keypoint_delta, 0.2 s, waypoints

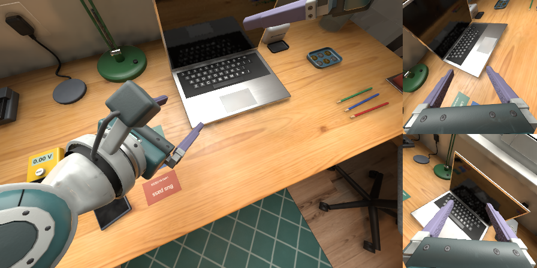R 112 132 302, -59 53 60, 56 -27 79, 80. L -42 234 136, 34 61 72, 80 22 -56, 80. Camera 359, 0 93 37, 100 0 0

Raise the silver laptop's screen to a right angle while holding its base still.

done
